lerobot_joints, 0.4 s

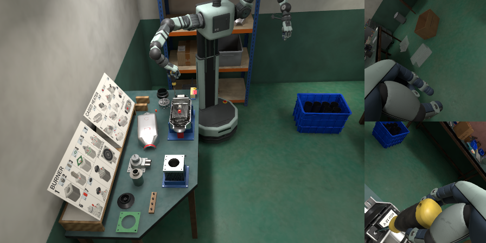R joints 129 53 0 44 -20 -85 -86, 481 -526 1117, -8 -2 -100, 43 90 -5, 24, tips 12 19 104, 20 57 106, 6 54 104, -8 36 47. L joints 170 20 -24 121 -13 -16 -42, 454 329 1151, -1 1 -100, -95 30 1, 5, tips 13 -26 104, 13 -52 106, 5 -36 63, -9 -34 56. Torso joints 821. Base. Camera 1854 -951 2060, -70 23 -68, 38 92 -7
{"right_j1.pos": 128.7, "right_j2.pos": 53.0, "right_j3.pos": 0.0, "right_j4.pos": 44.4, "right_j5.pos": -19.7, "right_j6.pos": -85.5, "right_j7.pos": -86.1, "right_grip.pos": 30, "right_thumb_x.pos": 12.1, "right_thumb_y.pos": 18.7, "right_thumb_z.pos": 104.3, "right_index_x.pos": 20.0, "right_index_y.pos": 56.7, "right_index_z.pos": 105.5, "right_middle_x.pos": 5.7, "right_middle_y.pos": 54.2, "right_middle_z.pos": 104.2, "right_ring_x.pos": -8.5, "right_ring_y.pos": 36.4, "right_ring_z.pos": 46.8, "left_j1.pos": 170.1, "left_j2.pos": 19.5, "left_j3.pos": -24.1, "left_j4.pos": 120.8, "left_j5.pos": -13.3, "left_j6.pos": -15.7, "left_j7.pos": -42.2, "left_grip.pos": 6, "left_thumb_x.pos": 12.9, "left_thumb_y.pos": -26.4, "left_thumb_z.pos": 104.3, "left_index_x.pos": 13.1, "left_index_y.pos": -51.9, "left_index_z.pos": 105.7, "left_middle_x.pos": 5.5, "left_middle_y.pos": -36.4, "left_middle_z.pos": 62.7, "left_ring_x.pos": -8.5, "left_ring_y.pos": -34.0, "left_ring_z.pos": 55.5, "t1.pos": 820.8, "forward.pos": 0.0, "left.pos": 0.0, "turn_left.pos": 0.0}

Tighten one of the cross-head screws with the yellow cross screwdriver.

{"right_j1.pos": 127.4, "right_j2.pos": 52.9, "right_j3.pos": 1.2, "right_j4.pos": 43.4, "right_j5.pos": -19.3, "right_j6.pos": -85.6, "right_j7.pos": -86.4, "right_grip.pos": 11, "right_thumb_x.pos": 14.4, "right_thumb_y.pos": 41.5, "right_thumb_z.pos": 97.4, "right_index_x.pos": 17.7, "right_index_y.pos": 42.8, "right_index_z.pos": 100.8, "right_middle_x.pos": 5.8, "right_middle_y.pos": 45.5, "right_middle_z.pos": 100.9, "right_ring_x.pos": -8.4, "right_ring_y.pos": 36.4, "right_ring_z.pos": 46.8, "left_j1.pos": 170.1, "left_j2.pos": 19.5, "left_j3.pos": -24.1, "left_j4.pos": 120.8, "left_j5.pos": -13.3, "left_j6.pos": -15.7, "left_j7.pos": -42.2, "left_grip.pos": 7, "left_thumb_x.pos": 12.8, "left_thumb_y.pos": -25.6, "left_thumb_z.pos": 104.9, "left_index_x.pos": 12.8, "left_index_y.pos": -52.1, "left_index_z.pos": 105.4, "left_middle_x.pos": 5.4, "left_middle_y.pos": -36.7, "left_middle_z.pos": 62.9, "left_ring_x.pos": -8.5, "left_ring_y.pos": -34.0, "left_ring_z.pos": 55.6, "t1.pos": 820.8, "forward.pos": 0.0, "left.pos": -0.2, "turn_left.pos": 0.0}
